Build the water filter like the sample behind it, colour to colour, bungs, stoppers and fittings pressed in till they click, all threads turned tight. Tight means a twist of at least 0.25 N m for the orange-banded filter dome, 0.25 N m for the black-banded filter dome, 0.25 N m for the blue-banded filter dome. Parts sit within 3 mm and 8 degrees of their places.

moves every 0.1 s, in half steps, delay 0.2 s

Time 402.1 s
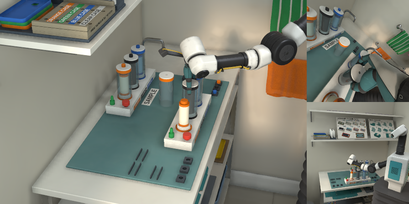C531 R535729653500600500515500599057t514510625i524582626m506582626r490543556l478541551e611689646

R507496499500390500500r500499503
R504496500500382500500m500499500r500501505l500500503
R502496501502380501500r500499505l500501503
R503496499502380501500t500501500r500499505l500500503
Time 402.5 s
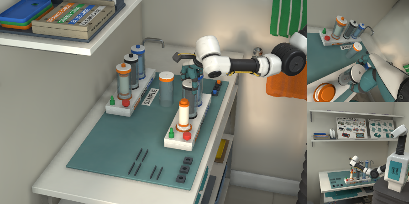C531 R535729653500600499450501587062t515508625i524585626m506585626r490541561l479539555e625704651

R503496499502378501500
R503496499502380501500
R503496499500378500500l501500501
R503496499500380500500
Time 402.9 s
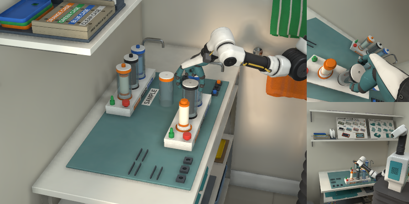C531 R535729653500600500403500522061t515509625i524585626m506585626r490540566l478539559e631712666

R503496499500382500500
R501496498501382498500
R501496498499382497500
R501496498499382497500
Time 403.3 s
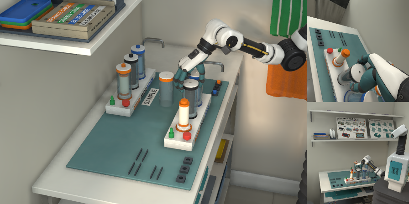C531 R535729653499600501417500444061t515509625i524585626m506585626r490540566l479539559e626707686

R502496501499384497500
R502494501499386497500
R503494499499390497500
R503494497498404499500
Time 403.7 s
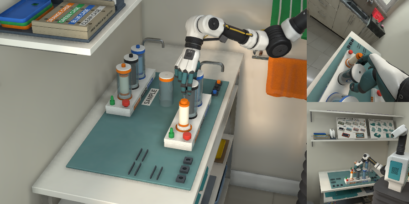C531 R535729653499600501482501402061t515509625i524585626m506585626r490540566l479539559e611695686

R503494497500424500500
R503494499500440500500
R504496500502448501500
R504496500502450501500
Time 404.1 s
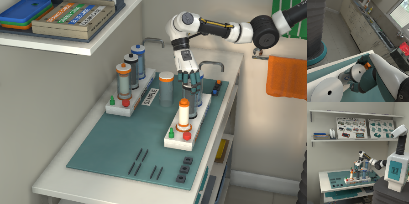C531 R535729653500600500542500409061t515509625i524585626m506585626r490540566l479539559e599682674

R505496498502464501500
hold
hold
hold
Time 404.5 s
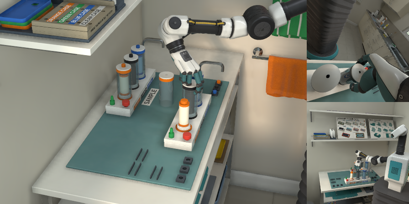C531 R535729653500600500566500425061t515509625i524585626m506585626r490540566l479539559e594671668

hold
hold
R504496500500504500500t500510500i500490500m500489500
R504496500500510500500t500511500i500488500m500488500
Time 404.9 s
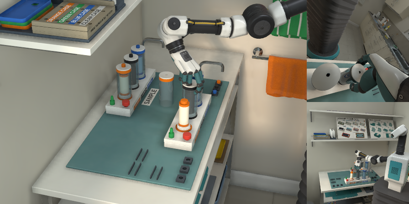C531 R535729653500600500566501425061t515509625i524585626m506585626r490540566l479539559e594671668

R504496500500526500500t500511500i499488500m500488500
R504496502500546500500t501504499i499498499m500497498
R504496502499560502500t502516498i498494499m500493497r500500498l500500498
R503498503499574502500t503527495i498490498m500489496r500500497
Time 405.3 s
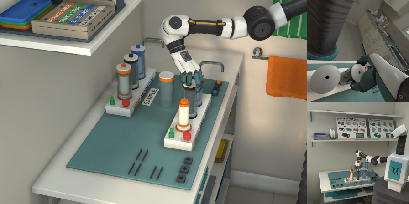C531 R535729653500600501557501418052t514512625i525579626m506579627r490540566l479539559e598679672

R504496502499588502500t503528494i498486498m500486496l501500497
R504496500500600500500r500500497
R505496498497608501500t502525495r500500497l501501498
R503496497497614501500l500500498
